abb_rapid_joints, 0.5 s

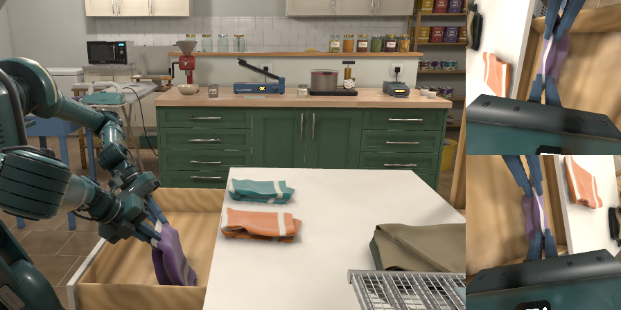R joints 82 18 -117 116 -162 59 27, 416 50 843, 57 43 -70, 76 4 65, 7. L joints 40 57 -73 132 17 -59 -13, 411 139 844, 62 -30 -72, -76 -2 -65, 8. Torso joints 385. Base. Camera 650 -848 1312, -5 96 -28, 100 5 0
T_ROB_R: MoveAbsJ [81.9,18.5,-117.0,116.5,-162.1,58.7,26.5], vmax, fine, tool0;
T_ROB_R: g_MoveTo 7.4;
T_ROB_L: MoveAbsJ [39.5,57.2,-73.3,131.9,17.4,-59.2,-12.8], vmax, fine, tool0;
T_ROB_L: g_MoveTo 8.1;
Set_torso [384.5];
Set_base [0.0,0.0,0.0];

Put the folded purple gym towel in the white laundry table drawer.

T_ROB_R: MoveAbsJ [80.7,17.9,-117.7,119.1,-160.7,60.4,28.4], vmax, fine, tool0;
T_ROB_R: g_MoveTo 4.5;
T_ROB_L: MoveAbsJ [37.5,58.4,-74.3,134.6,18.7,-60.8,-11.6], vmax, fine, tool0;
T_ROB_L: g_MoveTo 5.0;
Set_torso [385.5];
Set_base [-0.1,0.0,0.0];
